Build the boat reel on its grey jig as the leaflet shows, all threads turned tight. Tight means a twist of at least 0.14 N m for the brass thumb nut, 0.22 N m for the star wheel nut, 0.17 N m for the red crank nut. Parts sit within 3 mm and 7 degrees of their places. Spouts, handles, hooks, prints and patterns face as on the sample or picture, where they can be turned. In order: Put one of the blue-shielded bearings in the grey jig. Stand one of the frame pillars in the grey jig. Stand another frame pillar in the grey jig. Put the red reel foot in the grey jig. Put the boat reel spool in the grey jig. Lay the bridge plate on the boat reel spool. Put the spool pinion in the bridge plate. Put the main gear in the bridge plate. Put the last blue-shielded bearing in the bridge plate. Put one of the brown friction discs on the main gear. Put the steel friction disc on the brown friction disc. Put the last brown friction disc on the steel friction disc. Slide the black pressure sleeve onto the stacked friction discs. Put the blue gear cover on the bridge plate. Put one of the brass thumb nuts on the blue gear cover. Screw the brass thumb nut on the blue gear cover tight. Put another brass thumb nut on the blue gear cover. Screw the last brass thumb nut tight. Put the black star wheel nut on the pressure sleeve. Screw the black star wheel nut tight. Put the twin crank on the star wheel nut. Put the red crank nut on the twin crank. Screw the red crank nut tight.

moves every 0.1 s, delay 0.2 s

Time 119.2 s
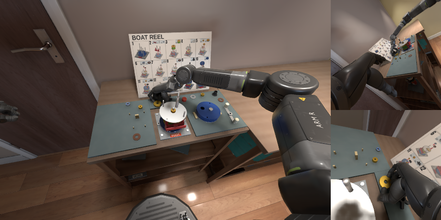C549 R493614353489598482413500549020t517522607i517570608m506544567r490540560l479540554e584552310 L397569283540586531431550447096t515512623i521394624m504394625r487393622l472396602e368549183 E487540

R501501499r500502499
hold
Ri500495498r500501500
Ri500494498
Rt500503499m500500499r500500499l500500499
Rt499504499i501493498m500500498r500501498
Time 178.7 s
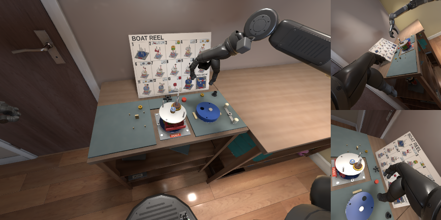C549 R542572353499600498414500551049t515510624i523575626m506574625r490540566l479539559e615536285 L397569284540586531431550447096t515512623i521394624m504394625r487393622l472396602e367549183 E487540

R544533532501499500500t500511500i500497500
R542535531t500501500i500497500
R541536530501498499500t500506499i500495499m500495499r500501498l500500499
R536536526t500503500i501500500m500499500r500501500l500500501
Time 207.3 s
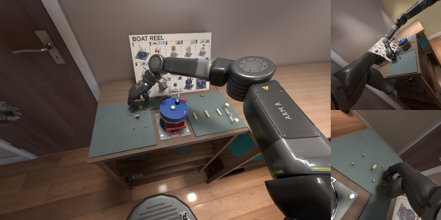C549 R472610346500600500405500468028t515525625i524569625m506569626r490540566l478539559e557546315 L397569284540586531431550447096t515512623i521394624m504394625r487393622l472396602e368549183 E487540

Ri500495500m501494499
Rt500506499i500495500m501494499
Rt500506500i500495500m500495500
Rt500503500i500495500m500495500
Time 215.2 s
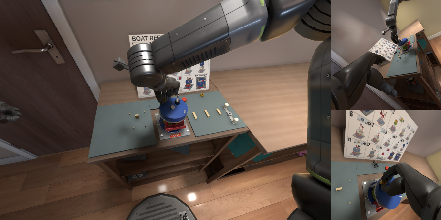C549 R500583331505600499570497572009t514535624i524561626m506559625r490543556l478542551e551505301 L397569284540587531431550447096t515512623i521394624m504394625r487393622l472396602e367549183 E487540

R499499502503555499500t504512496i499493498m500495498
R500499502503545500500t499501500i500499500m500499500
R500499502502527500500t498499500i501500500m500501500
R501498501500500500500t499498500i500501500m500501500
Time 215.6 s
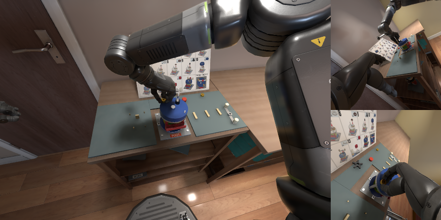C549 R500583332505600499599495516010t516535624i524563626m506559625r490543556l478542551e540511303 L397569284540586531432550447096t515512623i521394624m504394625r487393622l472396602e368549183 E487540

R501498500499474500500t500498499i500502499m500502499e507490495
R501498500498455500500t500498500i500502500
R501498499497445500500t501494500i500505500m500506499r500498502l500499501
R502498499497442500500i500504500m500507500r500499504l500499503e536486495
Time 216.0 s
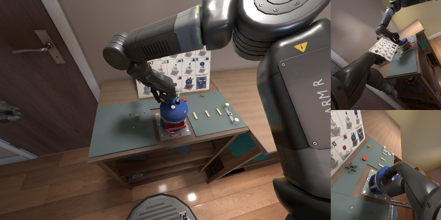C549 R500583331505600500598495521016t514533624i524564625m506562625r490543556l478542551e543508302 L398569284540587531431550447096t515512623i521394624m504394625r487393622l472396602e368549183 E487540

R502498499497443501500i499501500m500506500l500499503
R502498499497443501500m500501501r500499506l501498504
R502499498497442500500m500499500r500499505l501499505e553502497
R502499499497442500500r500499505
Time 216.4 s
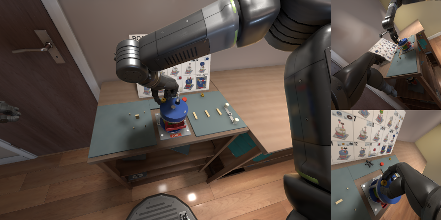C549 R500583332505600499548498588026t515527624i524567626m506569625r490541561l478540555e558505301 L398569284540586531432550447096t515512623i521394624m504394625r487393622l472396602e368549183 E487540

R503499499497442501500m500499500r500500502l500500502e558514495
R502499500497442501500r500500501l500500501
R503499500497444501500
R502499500497449501500e540525496
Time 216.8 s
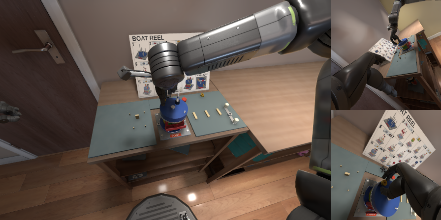C549 R500583331506600499482502598025t515527624i523567626m506568625r490540565l479539559e580510299 L397569284540586531432550447096t515512623i521394624m504394625r487393622l472396602e368549183 E487540

R502499501497452501500
R501499501498454501500
R501499501498454501500e515541510
R502499501498454500500e508552516 Le500500499
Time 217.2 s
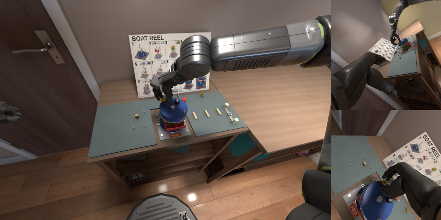C549 R500582331506600499424505565025t515527624i523567626m506567625r490540566l479539559e593520298 L397569284540586531432550447096t515512623i521394624m504394625r487393622l472396602e367549183 E487540

R502500501497451500500e498560520
R503500501497448500500
R501500500497445501500
R501499500497442501500
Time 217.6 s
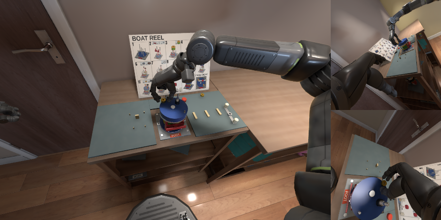C549 R500583332506600499400506500025t515527624i523567626m506567625r490540566l479539559e592540305 L397569284540586531431550447096t515512623i521394624m504394625r487393622l472396602e367549183 E487540

R500499500497442501500
R500499500497441500500e449504517
R500499500498441500500
R500499500498443500500e444495511
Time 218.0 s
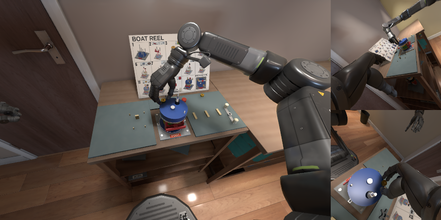C549 R500583332505600499422503438025t515527624i523567626m506567625r490540566l479539559e577545312 L397569284540587531431550447096t515512623i521394624m504394625r487393622l472396602e367549183 E487540

R500499500498447500500e449492506
R500499500498452499500e454480501
R501499499499456500500t500504501i500494500m500495500e460466497
R501499499499461500500e465458492
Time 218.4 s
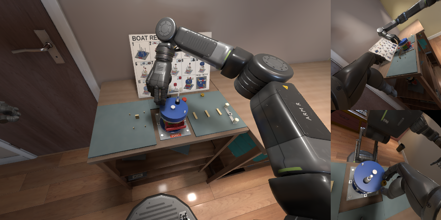C549 R500583332505600499483500401025t515527624i523567626m506567625r490540566l479539559e558542315 L397569283540586531431550447096t515512623i521394624m504394625r487393622l472396602e368549183 E487540

R501498500499472500500t500505500i500494500m500495500e473466491
Rt500506500i500494500m500495500
R501499500500496500500t500506500i500498500m500495500
R502500500t500503500i500498499m500495500
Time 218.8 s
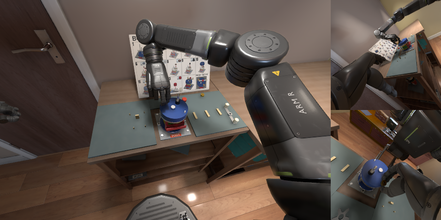C549 R500582332506600499530498405014t515532625i524562627m506561626r490540566l479539559e548530312 L398569284540586531432550447096t515512623i521394624m504394625r487393622l472396602e368549183 E487540

Rt501508497i499492497m500497498
R501500500500502500500t502515494i498488496m500494496r500500497l500500498
R501500500501512500500t503521491i498485495m499491494l501500497
R502499500502525500500t503517494i498488496m499492496r500500497e515498501
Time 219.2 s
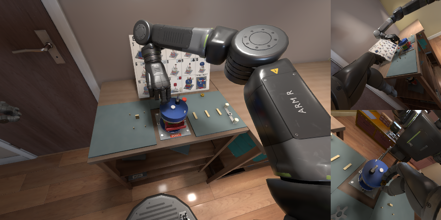C549 R500583332506600499530498405011t514534624i524561626m506559625r490540565l479539559e548530312 L398569284540586531431550447096t515512623i521394624m504394625r487393622l472396602e368549183 E487540

R502499500503540500500t503514495m500494497r500500497l501501498
R502499499503551500500i497490497r500500497l500500498e542494497
R503499499503557500500t503517494i497488496m500493497r500500497l500500498e553500496
R503499499503559500500t503519493m500492497r500500497l500500498e558506494
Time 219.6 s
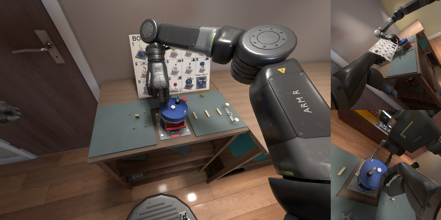C549 R500583332506600500494500400010t514535624i525560626m506559624r490540561l479540556e558529312 L398569284540586531432550447096t515512623i521394624m504394625r487393622l472396602e368549183 E487540

R502499499503559501500t504520492i497487495m500491496l500501498
R502499499504559501500r500501498l500501498
R502499498504559500500l500501498e549483477
R502499498503559500500e538472474
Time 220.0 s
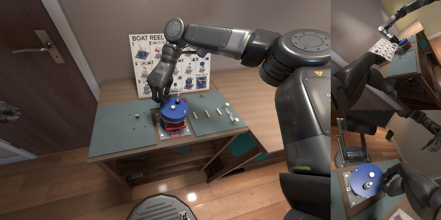C549 R500583332506600500420504440010t514534624i525560626m507559624r490540558l479541553e579529308 L397569283540586531431550447096t515512623i521394624m504394625r487393622l472396602e367549183 E487540

R502499498503555500500r499501499l500501499
R501499498503553500500e513458473
R501499497503548500500
R500499497503545500500i497488496r500502499e481442471
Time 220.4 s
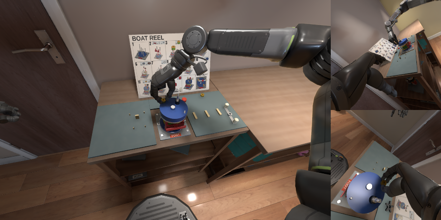C549 R500583332506600500400506502010t514534624i525559626m507559624r490541557l478542551e590518299 L397569284540586531432550447096t515512623i521394624m504394625r487393622l472396602e367549183 E487540

R500499497503542500500
R500499497502540500500
R501499497502538500500t506521492m499492497e454454472
R501499498502536499500e464474483
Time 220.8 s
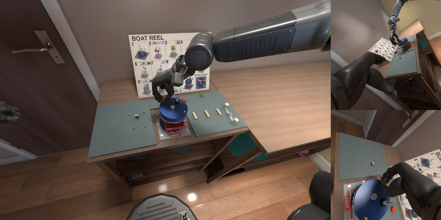C549 R500583332505600500418504558010t513534624i525559626m507559624r490543556l478542551e579496287 L397569284540587531431550447096t515512623i521394624m504394625r487393622l472396602e367549183 E487540

R500500498502540499500e475491497
R500500498503547499500e478503510
R499499498503554500500e477513522
R499499498504557500500e473522530
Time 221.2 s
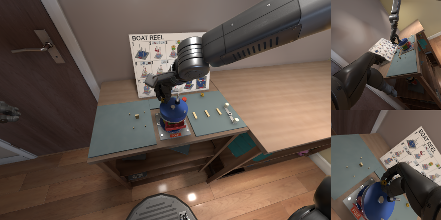C549 R500582331505600499457503590010t514534624i525559626m506559625r490543556l478542551e568490284 L397569283540586531431550447096t515512623i521394624m504394625r487393622l472396602e367549183 E487540

R499499499503558499500e465523528
R499499499503558499500e461529529
R499499499503559499500e465536531
R499499500503558500500
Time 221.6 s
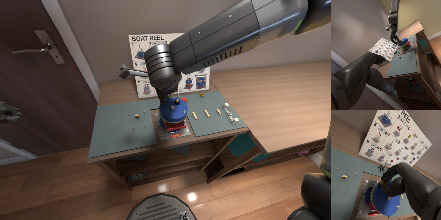C549 R500582332505600500530499595009t515534624i525559626m506559625r490543556l478542551e557498295 L397569284540587531431550447096t515512623i521394624m504394625r487393622l472396602e367549183 E487540

R500500500502558500500
R499499500503558499500e460513504
R499499500502553499500t502510497i498493498m500496498
R500499500502544499500t500499500i500499500m500499500
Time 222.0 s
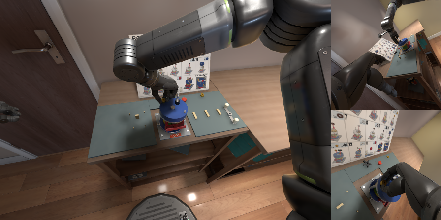C549 R500583332505600500592496538009t515535623i525559626m506559625r490543556l478542551e544508302 L397569284540587531431550447096t515512623i521394624m504394625r487393622l472396602e368549183 E487540

Ri500501500m500501500
R500499499500497500500t500498500m500501500
R500499499498472500500t501498500i500502500m500502500e508491496
R501499498498455500500t501497500i500502499m500502499
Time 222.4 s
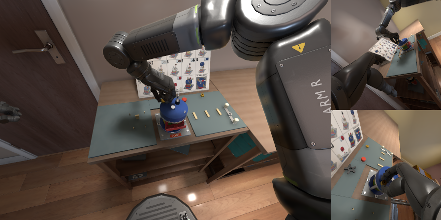C549 R500583332505600500600495504014t514533624i525562626m506561626r490543556l478542551e539511303 L398569284540587531431550447096t515512623i521394624m504394625r487393622l472396602e368549183 E487540

R502499498497446500500t501495500i499507499m500506499r500498503l500499503
R502499499497442501500i499506499m501506499r500497504e537487495
R502499499497442501500t500497501i499503500m501505500r500498507l501498506
R502499499497442500500m500501501l500499503
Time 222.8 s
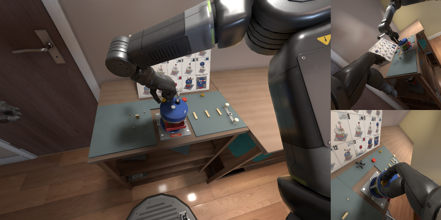C549 R500583332506600500582496557022t515529624i524566625m506566625r490542558l478541552e550506301 L398569284540586531432550447096t515512623i521394624m504394625r487393622l472396602e368549183 E487540

R502499498497442500500m500499501r500500504l500500503e554502497
R502498499497442500500l500500502
R503499499497443501500r500500502e558514495
R502499500497442501500r500500502
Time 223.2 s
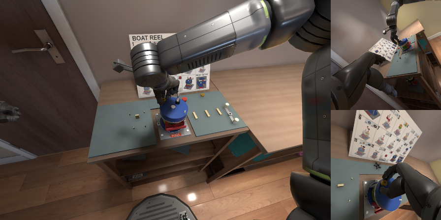C549 R500583331506600500509500600026t515527625i524567626m506568626r490540564l478540557e569506299 L398569284540586531431550447096t515512623i521394624m504394625r487393622l472396602e368549183 E487540

R503499500497445501500l501500501
R502499500497449500500e539526497
R502500501497452500500
R501500501497454501500l500499501
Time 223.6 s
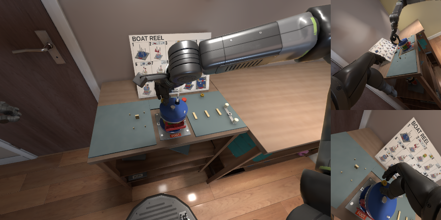C549 R500583331506600500446503584026t515527625i524567626m506567626r490540566l479540559e589515298 L397569284540586531431550447096t515512623i521394624m504394625r487393622l472396602e367549183 E487540

R501499501498455501500e517541509
R502499501498454501500e508553516 Le500501499
R502500501498450500500e497559520
R503500501497448500500
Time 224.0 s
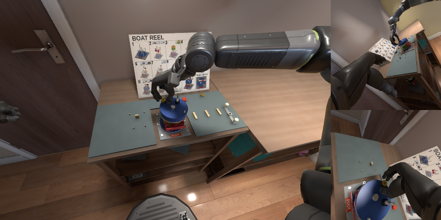C549 R500582331506600500405505531026t515527625i524567626m506567626r490540566l479539560e595529301 L397569283540586531432550447096t515512623i521394624m504394625r487393622l472396602e367549183 E487540

R501500500497444500500
R501499500497442501500
R500499500497441501500
R500499501497442500500e449502516
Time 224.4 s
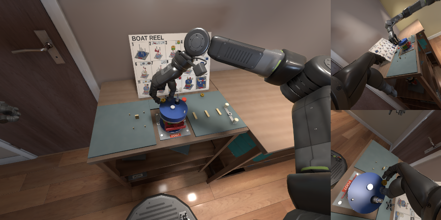C549 R500583332506600500405506470026t515527625i524567626m506567626r490540566l479539560e585544309 L397569284540587531431550447096t515512623i521394624m504394625r487393622l472396602e367549183 E487540

R500499500498441500500
R500498500498443500500e445494510
R500499499498447500500e449492506
R500499500498452499500t500502500i500499500m500499500e454480501
